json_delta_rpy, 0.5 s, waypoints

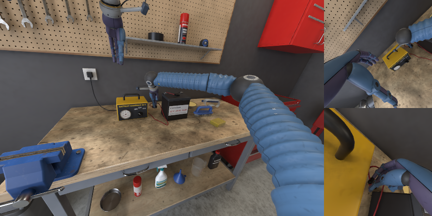R 900 -267 66, -11 -12 -99, 93 -36 -6, 19, tips 14 25 145, 24 60 142, 6 59 142, -9 33 61. L 681 -45 375, 0 0 -100, -100 0 0, 116, tips 15 27 139, 23 -111 142, 6 -111 142, -10 -112 137. Camera 163 -35 390, 85 -34 -40, -35 -94 6

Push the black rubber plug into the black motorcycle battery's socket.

{"right": {"position": {"x": -0.6, "y": -1.1, "z": 93.3}, "rotation": {"roll": 5.1, "pitch": -2.3, "yaw": 0.9}, "grip": 0.04, "thumb": {"thumb_x": 3.0, "thumb_y": 24.0, "thumb_z": -2.0}, "index": {"index_x": -2.0, "index_y": -12.6, "index_z": -4.4}, "middle": {"middle_x": -0.5, "middle_y": -13.0, "middle_z": -6.0}, "ring": {"ring_x": 0.0, "ring_y": 2.8, "ring_z": -2.8}}, "left": {"position": {"x": 0.2, "y": -0.1, "z": 0.2}, "rotation": {"roll": -0.1, "pitch": -0.1, "yaw": 0.0}}}
